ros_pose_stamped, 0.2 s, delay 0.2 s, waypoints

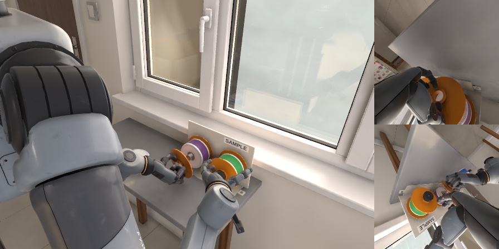R 516 -137 170, 99 16 1, -14 86 -49, 96, tips 17 -20 118, 30 112 119, 6 114 120, -19 113 117. L 495 71 81, 98 18 -3, -12 75 65, 19, tips 17 -21 108, 26 -70 110, 6 -45 63, -14 -43 57. Camera -1 -519 684, 58 65 -49, 75 -66 2
right_pose: {position: {x: 0.5160, y: -0.1368, z: 0.1697}, orientation: {x: -0.232, y: 0.665, z: -0.123, w: 0.699}}
right_gripper: {position: 0.0960}
right_thumb: {thumb_x: 0.0173, thumb_y: -0.0197, thumb_z: 0.1184}
right_index: {index_x: 0.0298, index_y: 0.1122, index_z: 0.1195}
right_middle: {middle_x: 0.0056, middle_y: 0.1139, middle_z: 0.1205}
right_ring: {ring_x: -0.0186, ring_y: 0.1131, ring_z: 0.1175}
left_pose: {position: {x: 0.4953, y: 0.0710, z: 0.0809}, orientation: {x: 0.186, y: 0.694, z: 0.297, w: 0.629}}
left_gripper: {position: 0.0195}
left_thumb: {thumb_x: 0.0169, thumb_y: -0.0212, thumb_z: 0.1082}
left_index: {index_x: 0.0260, index_y: -0.0696, index_z: 0.1100}
left_middle: {middle_x: 0.0056, middle_y: -0.0448, middle_z: 0.0633}
left_ring: {ring_x: -0.0135, ring_y: -0.0427, ring_z: 0.0567}

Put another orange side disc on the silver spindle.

right_pose: {position: {x: 0.5160, y: -0.1368, z: 0.1697}, orientation: {x: -0.231, y: 0.666, z: -0.122, w: 0.698}}
right_thumb: {thumb_x: 0.0172, thumb_y: -0.0196, thumb_z: 0.1184}
right_index: {index_x: 0.0300, index_y: 0.1123, index_z: 0.1195}
right_middle: {middle_x: 0.0056, middle_y: 0.1144, middle_z: 0.1201}
right_ring: {ring_x: -0.0183, ring_y: 0.1129, ring_z: 0.1176}
left_pose: {position: {x: 0.5042, y: 0.0721, z: 0.0832}, orientation: {x: 0.152, y: 0.742, z: 0.315, w: 0.572}}
left_gripper: {position: 0.0040}
left_thumb: {thumb_x: 0.0181, thumb_y: -0.0274, thumb_z: 0.1066}
left_index: {index_x: 0.0251, index_y: -0.0621, index_z: 0.1071}
left_middle: {middle_x: 0.0056, middle_y: -0.0449, middle_z: 0.0632}
left_ring: {ring_x: -0.0134, ring_y: -0.0428, ring_z: 0.0571}
